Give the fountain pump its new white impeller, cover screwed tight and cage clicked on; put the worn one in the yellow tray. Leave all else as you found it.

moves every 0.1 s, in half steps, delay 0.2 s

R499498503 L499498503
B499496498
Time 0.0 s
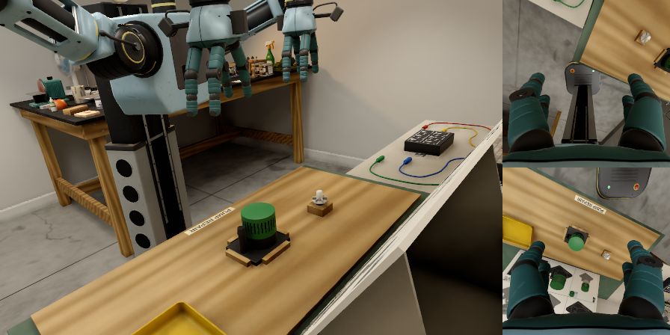C522 R486525384500600500535500594112t519434631i519566631m481566631r481434631e410473371 L526526446500600500465500406112t519566631i519434631m481434631r481566631e533481521

B497485491
B494471483
B491460477
B490454473
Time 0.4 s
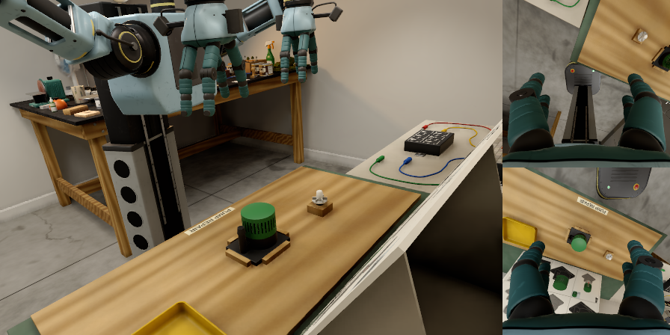C522 R484524382500600499536501593112t519434631i519566631m481566631r481434631e408473369 L525526444500600500464500407112t519566631i519434631m481434631r481566631e532481518

B490453472
L500500504 B491457475
B492466481
R504496511 B495479488
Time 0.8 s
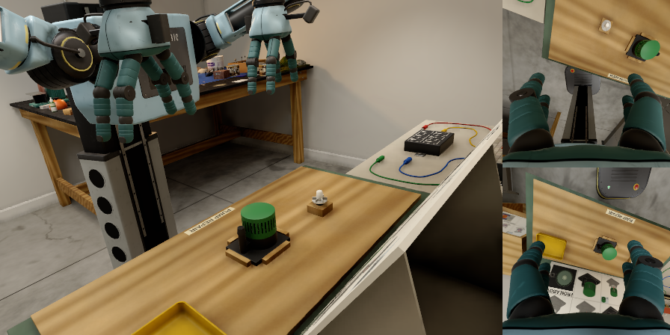C522 R461525358500600500544500590112t519434631i519566631m481566631r481434631e388473355 L507525415500600501456501410112t519566631i519434631m481434631r481566631e523481494

hold
hold
hold
hold
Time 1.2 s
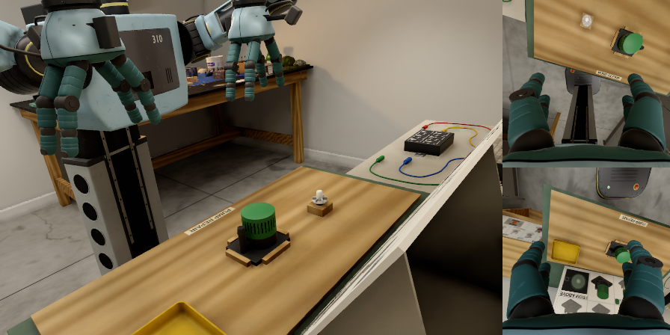C522 R452525351500600500547500588112t519434631i519566631m481566631r481434631e377473349 L501525407500600500453501412112t519566631i519434631m481434631r481566631e517481482

hold
hold
hold
hold
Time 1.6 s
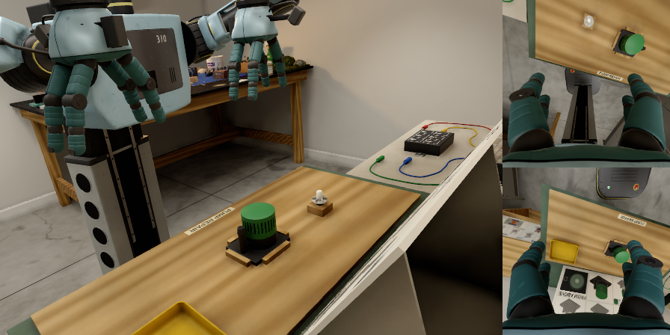C522 R453525352500600500547500588112t519434631i519566631m481566631r481434631e377473349 L501526408500600500453500412112t519566631i519434631m481434631r481566631e517481482

hold
hold
R496502497504500498500
R497504495508498493500e491516496
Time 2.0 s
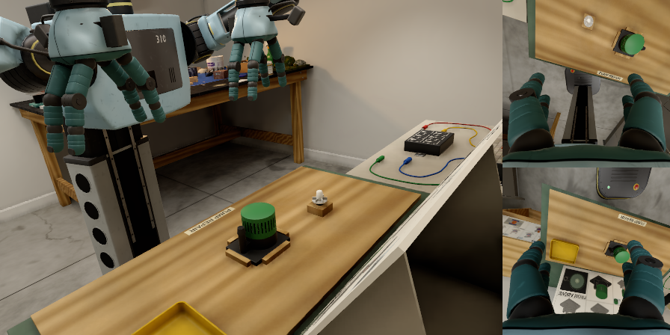C522 R453525352500600500547500588112t519434631i519566631m481566631r481434631e377473349 L502526408500600500453500412112t519566631i519434631m481434631r481566631e517481482

R498508492512496489500
R501512493515494485500e480536493
R505518493520490482500e478548489
R511524496524486478500e481560486
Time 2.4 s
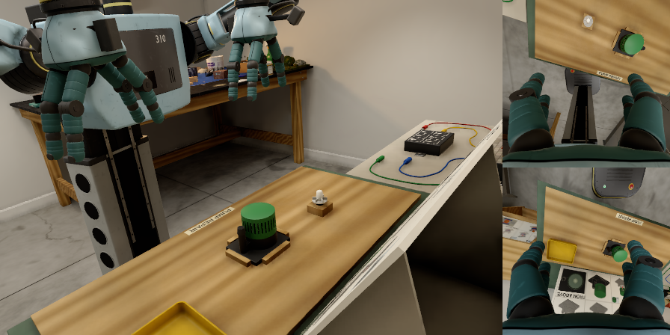C522 R453526351503600504546495589112t519434631i519566631m481566631r481434631e375476348 L501526408500600500453500412112t519566631i519434631m481434631r481566631e517481482

R520530503527480474500e489574481
R532536512529474470500e501582477
R546538525528466468500e512590473
R562538542526458465500e533588468
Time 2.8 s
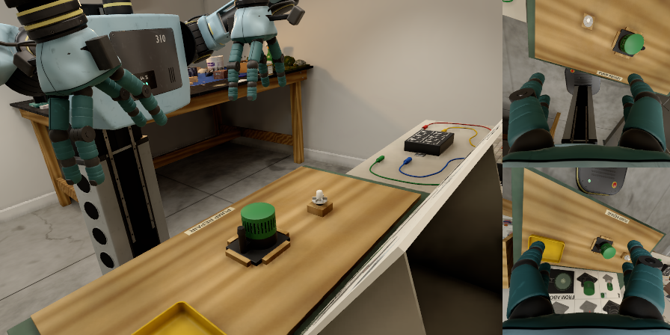C522 R456531350517596522534474590112t519434631i519566631m481566631r481434631e371486346 L501526408500600500453500412112t519566631i519434631m481434631r481566631e517481482

R576536559524450464500e553588468
R585532576519442464500e574574469 Le499500498
R591528591513436465500e593556470
R592524605505430468500e608530473
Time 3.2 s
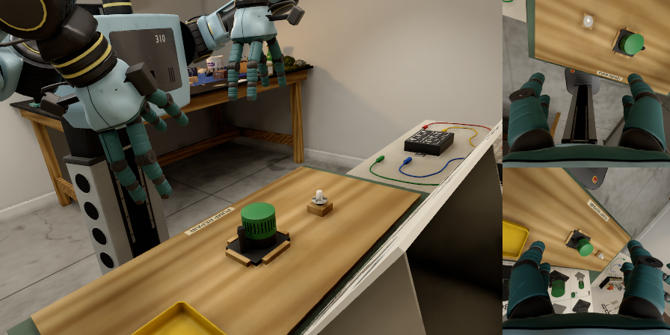C522 R467537358527586543502454589112t519434631i519566631m481566631r481434631e376502341 L501526408500600500453500412112t519566631i519434631m481434631r481566631e517481482

R586522610497426470500e618506479
R575522607487426473500e618480486
R561524594478428476500e616456496 Le499502498
R549526576469430481500e610434506 Le500502500
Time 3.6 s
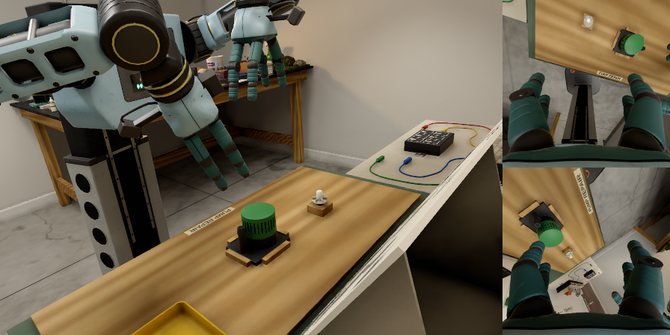C522 R482542373522580556462454580112t519434631i519566631m481566631r481434631e394509336 L501526408500600500453500412112t519566631i519434631m481434631r481566631e517481482

R537528551462436484500e597420515
R529530523456442490500e584408525
R520528496452450492500e567404531
R514522472451458495500e552402537
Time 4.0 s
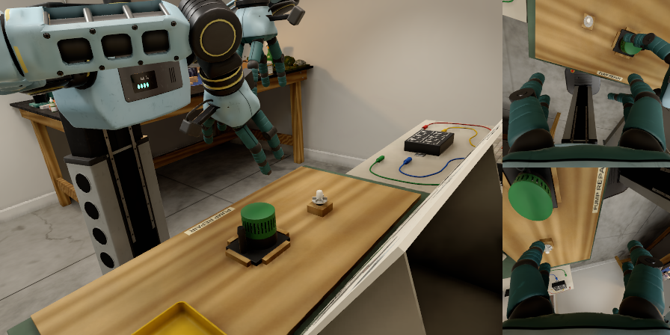C522 R492547388507588547423475558112t519434631i519566631m481566631r481434631e414500336 L501526408500600500453500412112t519566631i519434631m481434631r481566631e517481482

R511512453454466495500e538406541
R508502441455474497500e528414542
R507496437461480499500e519428540
R503490443466484500500e512442534
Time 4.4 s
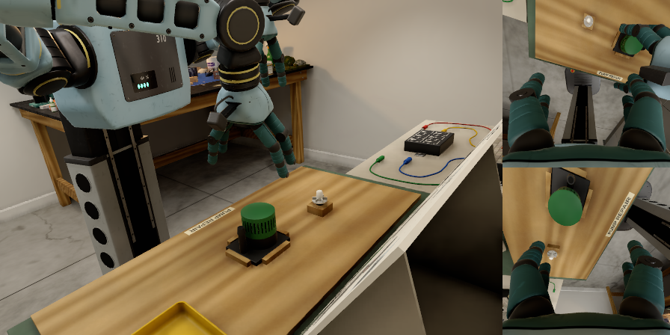C522 R495552382501598522409492541112t519434631i519566631m481566631r481434631e424483342 L501526408500600500453500412112t519566631i519434631m481434631r481566631e517481482

R502490453475488500500e508456527
R500492470482494501500e506470519
R499494485e504484511
R498496496496500500500
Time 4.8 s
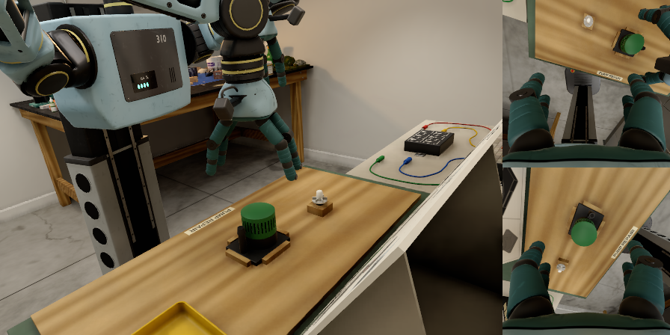C522 R496550372500600503406499533112t519434631i519566631m481566631r481434631e426472348 L501526408500600500453500412112t519566631i519434631m481434631r481566631e517481482

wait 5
R497498504
hold
hold
hold
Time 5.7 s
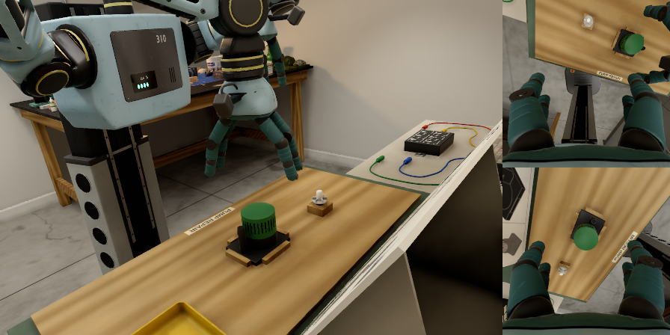C522 R496550370500600500405500533112t519434631i519566631m481566631r481434631e426470350 L501526408500600500453500412112t519566631i519434631m481434631r481566631e517481482

Lt500508496i500492496m500502499r500498499
Lt500516492i500484492m500509502r500491502
Li500485492m500510502r500490502
Lt500509495m500511502r500489502
Lm500509501r500490501
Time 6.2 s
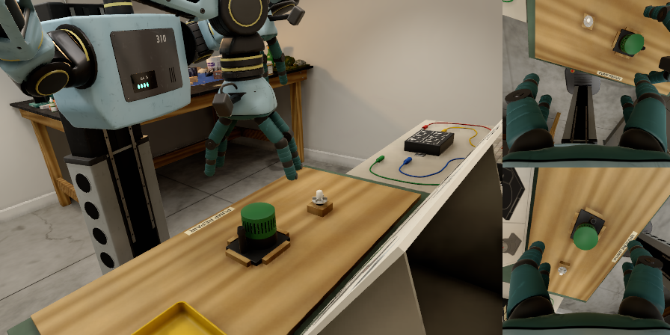C522 R496550370500600500405500533112t519434631i519566631m481566631r481434631e426469350 L501526408500600500453500412112t519577626i519424627m481438632r481562632e517481482

Lm500508500r500491500
Lm500508500r500492500
Lm500508500r500492500
Lm500508499r500492499
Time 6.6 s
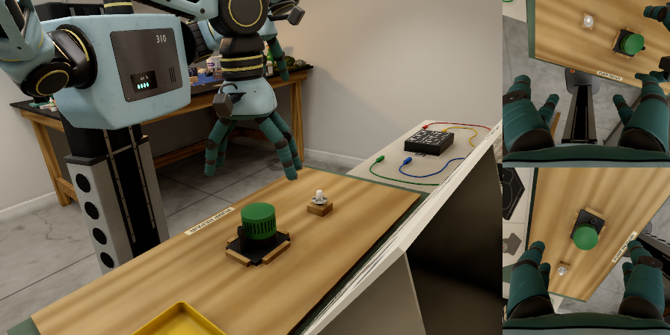C522 R496550370500600500405500533112t519434631i519566631m481566631r481434631e426469350 L501526408500600500453500412112t519582623i519418623m481449633r481550633e517481482

Lm500507499r500493499
Lm500506498r500494498
Lm500504499
hold
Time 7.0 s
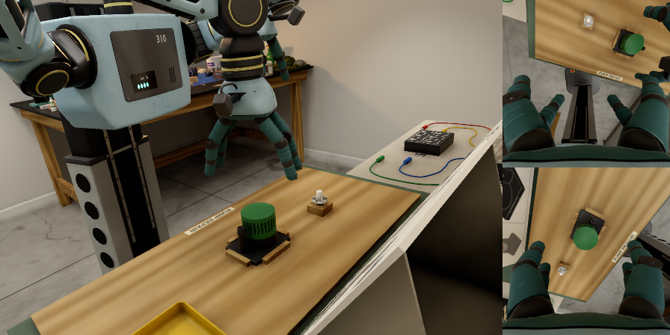C522 R496550370500600500405500533112t519434631i519566631m481566631r481434631e426469350 L501526408500600500453500412112t519582623i519418623m481458632r481541632e517481482

hold
hold
L497498504
hold
hold
L497498504
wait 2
Rt500512500i500488500m500488500r500512500 L495516496492514486500
L492532489482530471500
Rt500511500i500489500m500489500r500511500 L491544484474540464500
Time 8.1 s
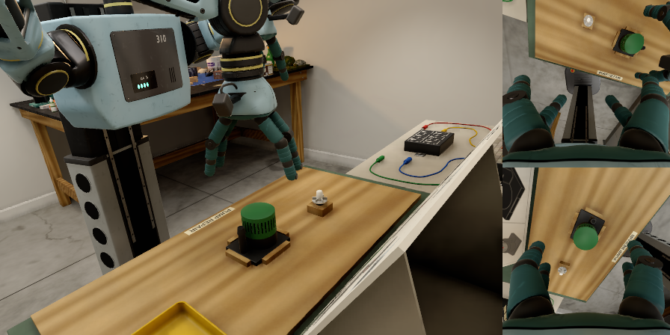C522 R496550370500600500405500533112t519434631i519566631m481566631r481434631e426469350 L501525408500600500453500412112t519582623i519418623m481461631r481538631e517481482

Rt500510499i500490499m500490499r500510499 L491546484470542462500
Rt500511500i500490500m500490500r500510500 L491548484466542464500
Rt500511500i500489500m500489500r500511500 L491548484466544466500
Rt500505500i500489500m500489500r500511500 L490548482463544470500
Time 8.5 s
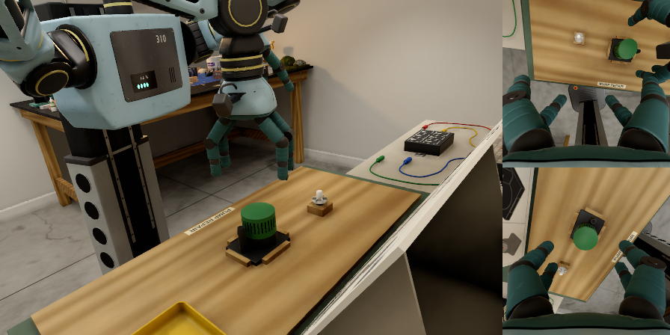C522 R495550370500600500405500533088t519448631i519552632m481552632r481448632e426469350 L500532405518597486436500423112t519582623i519418623m481461631r481538631e518481484

Rt500504500i500496500m500496500r500504500 L493548483461544471500
Rt500504500i500496500m500496500r500504500 L491548484459542475500
Rt500505500i500494500m500494500r500506500 L491548484458542477500
Rt500516498i500475496m500475496r500525496 L493548483456544478500
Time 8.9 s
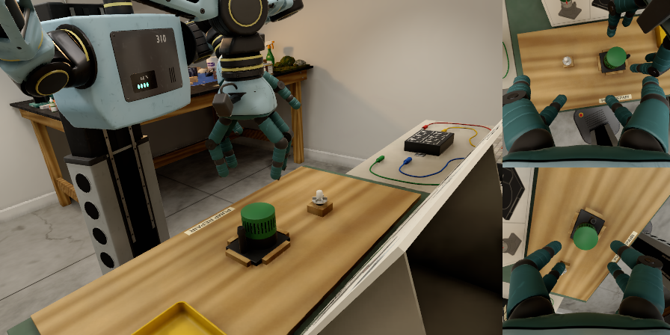C522 R496550370500600500405500533068t519458631i519542631m481542631r481458631e426470350 L500540401528588463420500440112t519582623i519418623m481461631r481538631e521484489

Rt500506499i500491499m500491499r500509499 L495548482454544482500
Rt500497500i500504500m500504500r500496500 L495550482453544485500
R499500503i500512501m500512501r500488501e502502499 L490548482453542489500e515606560
R499508503e505508497 L489544483459538493500e498664572
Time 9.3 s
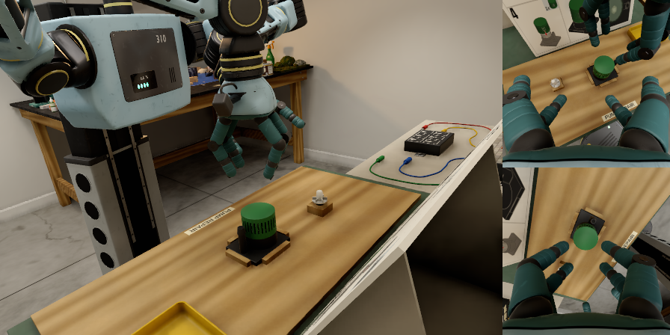C522 R496550370500600500405500533040t519470630i519526630m481526630r481474630e426470350 L498549396525568431406500466112t519582623i519418623m481461631r481538631e525494497

R499518503e508516493 L493538483466530496500e470708578
R499526503e509522491 L506538485471524498500e446704573
R498532501e509528488 L512544480473520497500e438660550
R496540502e510536485 L508554461474518498500e441616514
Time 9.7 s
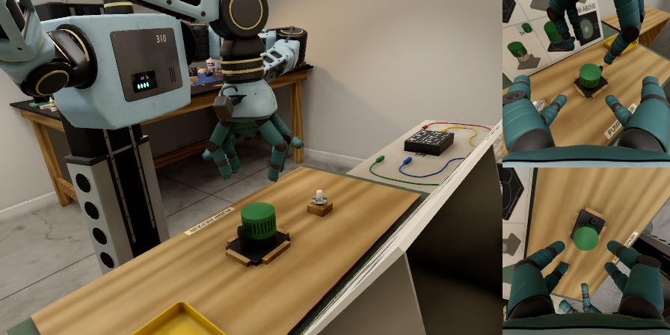C522 R496551370500600500405500533059t519462631i519537631m481537631r481463631e427471349 L495556392508548412400499490112t519582623i519418623m481461631r481538631e526519508

R498548501e511544483 L501562440477516499500e449588478
R498554501e511548483 L499564428e454572450
R499554498e511550483 L497560424e454560436
R498554501e510550485 L497558428e453552435
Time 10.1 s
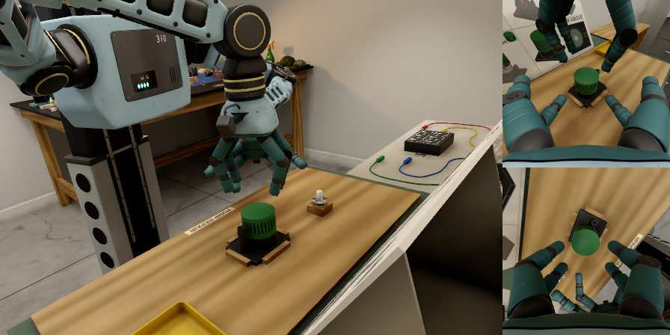C522 R496558371500600500405500533060t519462631i519538631m481538631r481462631e428476347 L496564386497534406400500503112t519582623i519418623m481461631r481538631e516542511

R498552501499502498500e509546488 L497554440e453544444
R499552503 L499546462e459536463
R499544503 L502536483e470526482
R499526503 L503522496e483516493
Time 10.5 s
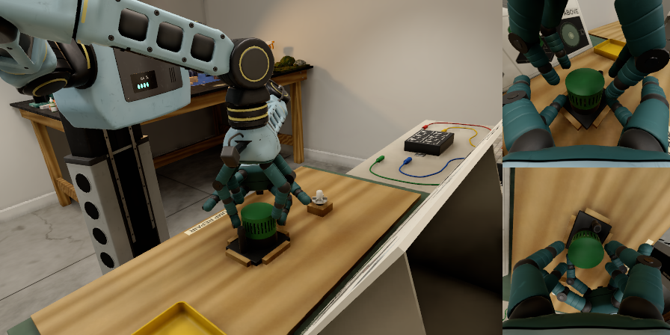C522 R496567370500600500405499533060t519462631i519538631m481538631r481462631e430485344 L495573374495531405400500505112t519582623i519418623m481461631r481538631e508551501

R499510503
hold
Lm500502499r500500501
Lr500501501
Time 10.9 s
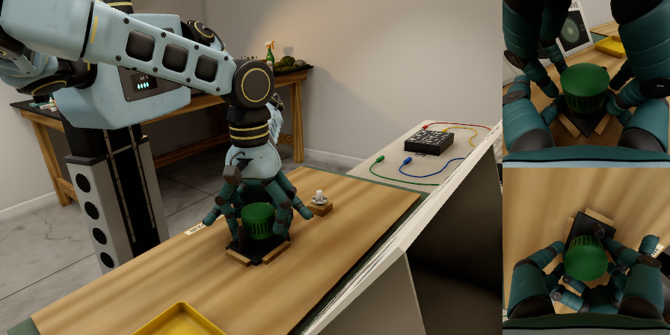C522 R496574370500600500406500533060t519462631i519538631m481538631r481462631e431488344 L495578370495530405400500505112t519582623i519418623m481461631r481538631e504555499

Lm500503499
Lr500501501
R499500498 L501508502
hold
L501508502502500499500
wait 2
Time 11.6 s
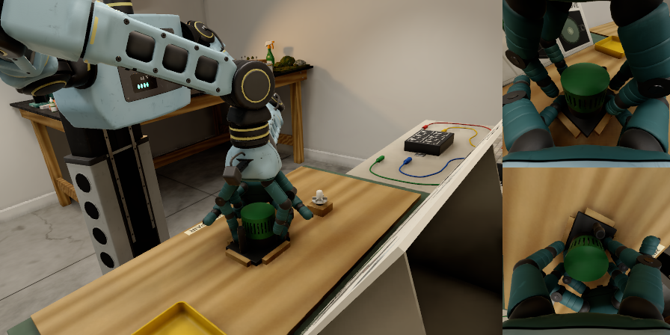C522 R496574370500600500406500533060t519462631i519538631m481538631r481462631e431488343 L495578370495530405400500505112t519583623i519418623m481462630r481538632e505555499

hold
Rt500505500i500495500m500495500r500505500
hold
Rt500505500i500495500m500495500r500505500
Rt500505500i500495500m500495500r500505500
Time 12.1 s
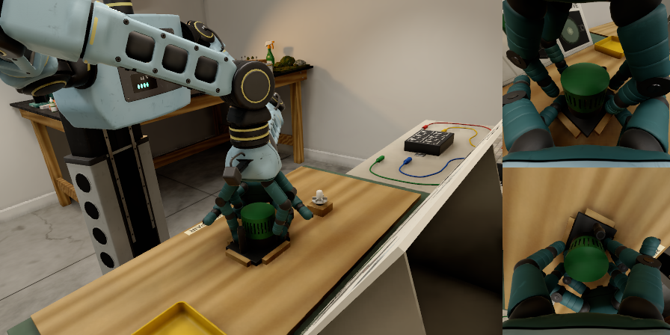C522 R496574370500600500406500533058t519463631i519537631m481537631r481463631e431488343 L495578370495530405400500505112t519583623i519418623m481462630r481538632e505555499

Rt500505500i500495500m500495500r500505500
Rt500505500i500495500m500495500r500505500
Rt500505500i500495500m500495500r500505500
Rt500499500i500499500m500500499r500505500
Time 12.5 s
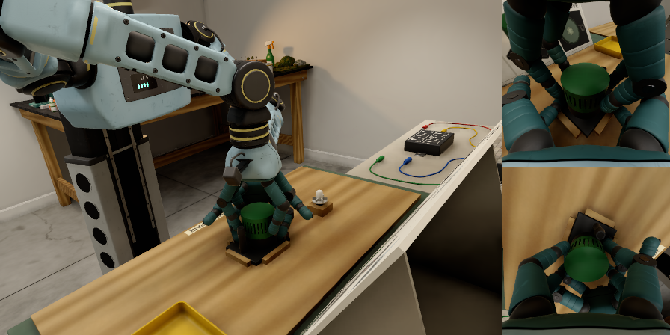C522 R496574370500600500406500533045t519470631i519531631m481531631r481469631e431488343 L495578370495530405400500505112t519583623i519418623m481462630r481538632e505555499

Rt500511497i500483496m500483496r500517496
Rt500525491i500462484m500462484r500537484
Rt500537482i500449468m500448468r500550468
Rt500534483i500450469m500451469r500549469
R500494500t499528488i500457477m500458477r500542477
R500488500m500458478
R498480501t499531486i500453472m500454473r500546473
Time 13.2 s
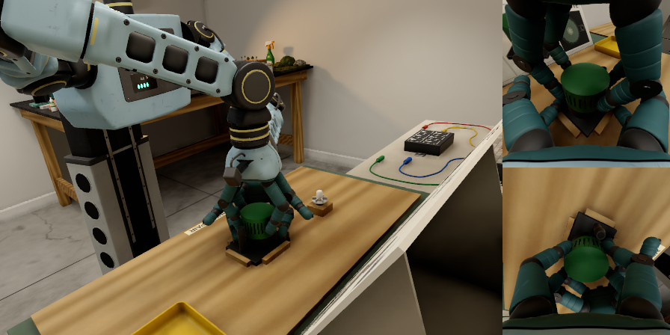C522 R496574370500600500406500533037t520475630i519527631m481527631r481474631e431488343 L495578370495530405400500505112t519583623i519418623m481462630r481538632e505555499

R499472503t499534484i500450467m500450468r500549468
R499472503 Lm500498501r500500499
R500472500 Lm500497502r500501498
R500468500 Lm500497502
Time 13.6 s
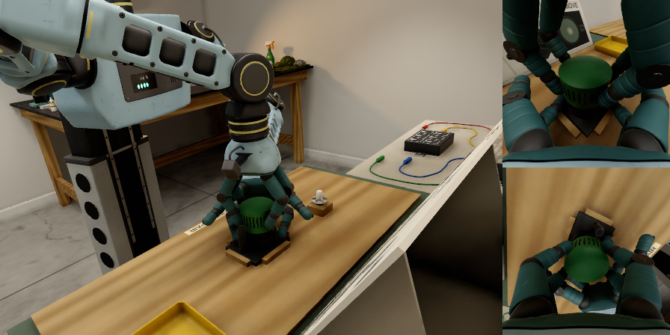C522 R496571370500600500406500533037t520475630i519527631m481527631r481474631e430487343 L495578370495530405400500505112t519583623i519418623m481463630r481538632e505555499

R499460503 Lm500496502r500502498
R499460503 Lr500502499
R498472501 Lr500502500
hold
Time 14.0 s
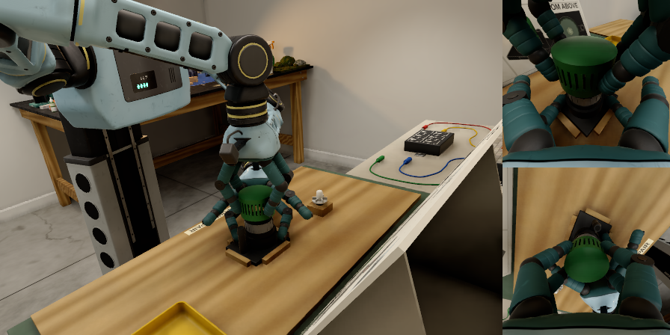C522 R496565370501600500406501533037t520475630i519527631m481527631r481474631e429485343 L495578370495530405400501505112t519583623i519418623m481462632r481538630e504555499

hold
hold
R477500492 L502490504
R451500481 L503470510e507494508
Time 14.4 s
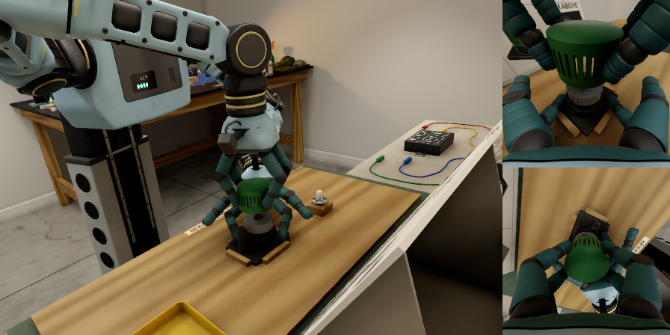C522 R496562370500600500406500533037t520475630i519527631m481527631r481474631e428484343 L495578370495530405400501505112t519583623i519418623m481462633r481539630e504555499

R422500470e419522469 L505446538m500501498r500499501e516490537
R400500463e395532466 L505434572503500501500m500502498e527480565
R389504460e382548471 L516432601513500499500e547452586
R392514461e382556480 L530438618530500500500
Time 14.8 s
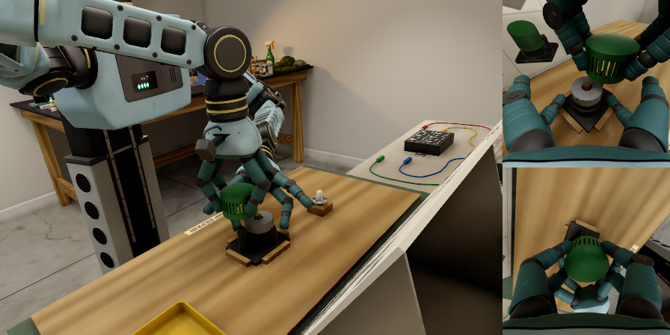C522 R489563367501600500406501533037t520475630i519527631m481527631r481474631e420485340 L496574372496531405400500505112t519583623i519418623m481459633r481540630e506554501

R416542468e412558489 L548446629549500498500
R443566479e447554495 L560456634567500497500
R469580490 L567460639578500496500
R486578496 L568460641582502496500
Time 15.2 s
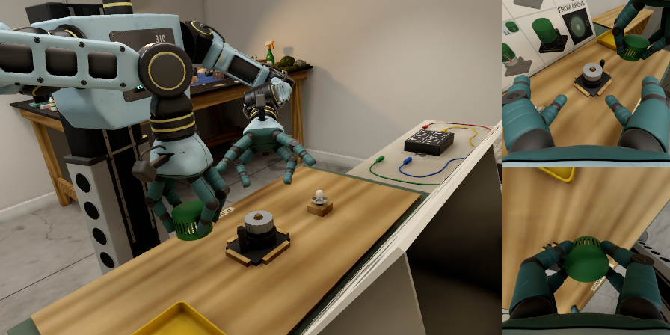C522 R470567359501600500406501533036t520475630i519527631m481527631r481474631e400494336 L502562395496549413400500504112t519583623i519418623m481462631r481538631e515543516

R494562501 L566460642583502498500
R496542502 L566458642583502498500
R496522502500500500500 L565458640583500498500
L564460634582500496500
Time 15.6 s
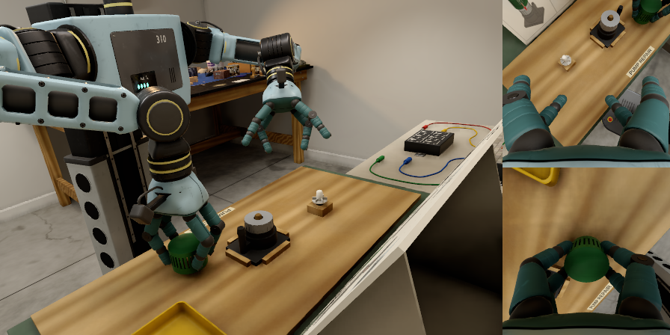C522 R467580358500600500406500533036t520475630i519527631m481527631r481474631e398500336 L514556419498584445400501505112t519583623i519418623m481461631r481538631e523522525

L557466617573500496500
L547472595560500497500
L528482560538500499500
L512490530
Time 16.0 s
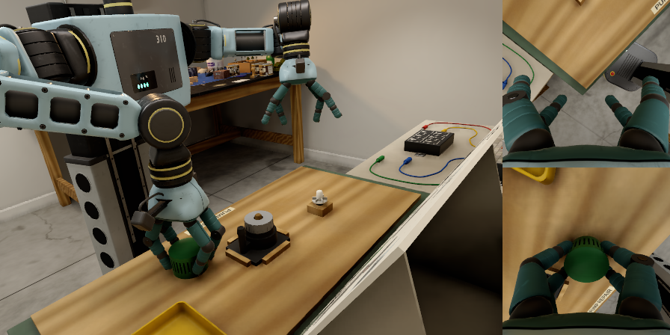C522 R467581358500600500406500533036t520475630i519527631m481527631r481474631e399501335 L525551443500599487400500505112t519583623i519418623m481461631r481538631e525511525

L503496510
Rt499533484i501450467m501451468r501549467
hold
hold
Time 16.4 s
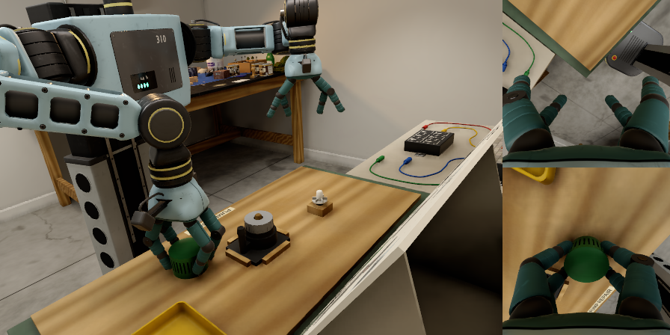C522 R467581358500600500406500533036t520475630i519527631m481527631r481474631e399501336 L527549448500600499400500506112t519583623i519418623m481461631r481538631e525508524

Ri501450467m501451468r501549468
Rt498533485i501450467m501451468r501549468
Ri501450467m501451468r501549468 L500500500
Ri501450467m501451468r501549468
Ri501450467m501451468r501549468
Ri501450467m501451468r501549468
Ri501450467m501451468r501549468
Ri501450467m501451468r501549468
Rt499518495i501471489m501471489r501529489
R498504501500504500500t501500500i500501500m500499500r500500499
R498504501500506500500t500498500i500502500m500502500r500498500
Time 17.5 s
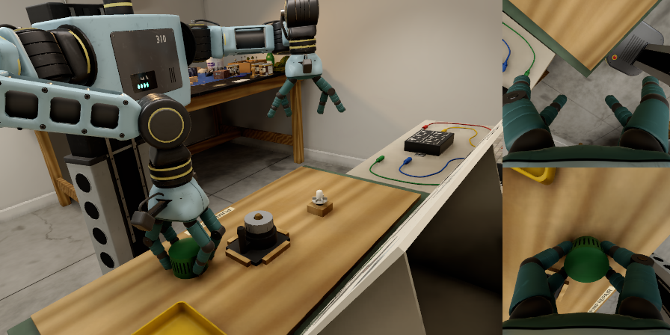C522 R467581358500600500406500533037t519474630i519527631m481527630r481474631e399501335 L528549448500600500400500505112t519583623i519418623m481461631r481538631e525508524

R498504501500508500500t500496500i500504500m500504500r500496500
R498488501t499494500i500506500m500506500r500494500
R498460501500500500500t499493500i500506500m500506500r500493500
R501430502t499495500
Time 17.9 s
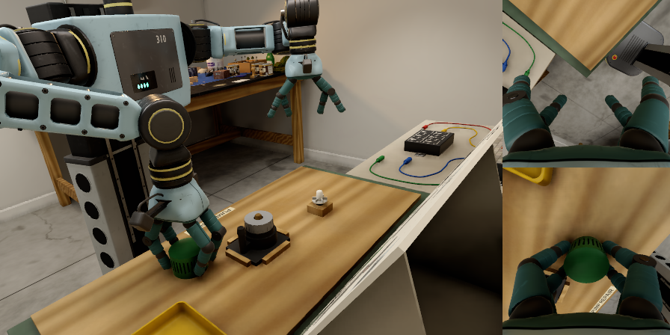C522 R467582358500600500407500537044t519470630i519531631m481531631r481470631e399501335 L528549448500600500400500505112t519583623i519418623m481461631r481538631e525508524

R502408504t500498501i500502500m500502500r500498500
R516418509500520500500
R542446514500556500500e544466501
R563474520500586500500e576468502
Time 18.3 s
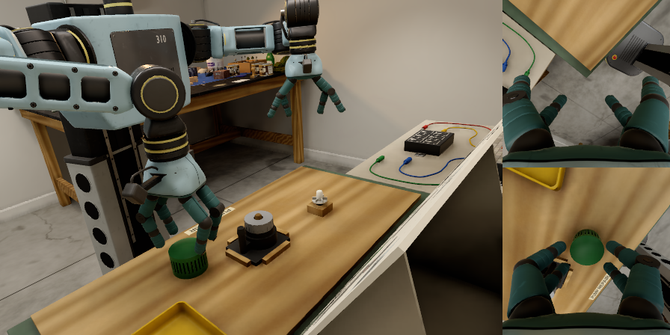C522 R468570358500600500407500537055t519465631i519535631m481535631r481465631e396499336 L528549448500600500400500505112t519583623i519418623m481461631r481538631e525508524

R573492521500600500500e588468507
R575498525500604500500e587478509
R573500524500606500500
R573500524500608500500
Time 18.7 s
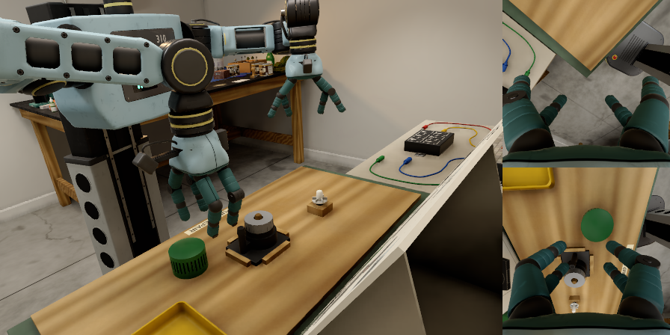C522 R478565361500600500436500577054t519465631i519535631m481535631r481465631e406494336 L528549448500600500400500505112t519583623i519418623m481461631r481538631e525508523

R573502524499608498500
R573502524499604498500 L498500501
R569502522499598498500
R554500519499578498500e554490523
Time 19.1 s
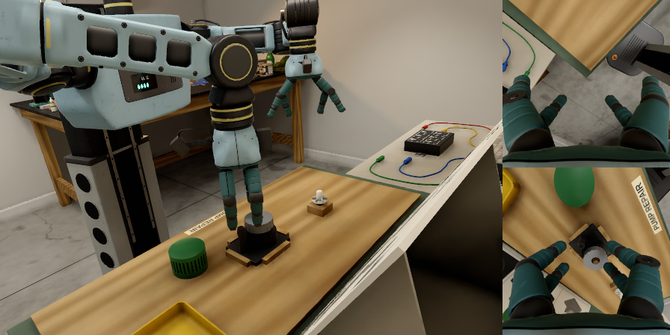C522 R492565365499600500497500600054t519465631i519535631m481535631r481465631e421492339 L528549448500600500400500505112t519583623i519418623m481461631r481538631e525508524

R529500511499546498500e530496513
Re513496507
hold
hold
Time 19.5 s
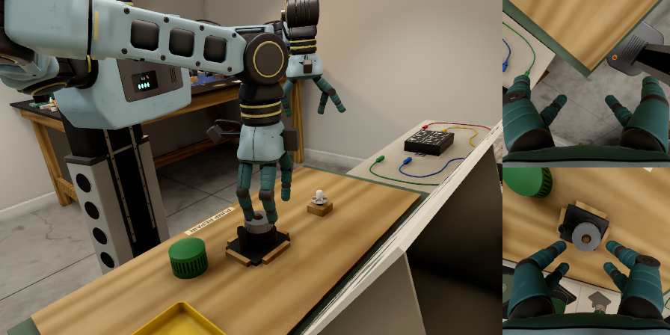C522 R500566368499600500537501593054t519465631i519535631m481535631r481465631e431491343 L528549448500600500400500505112t519583623i519418623m481461631r481538631e525508524

hold
hold
R498514501
R498528501
R497540499
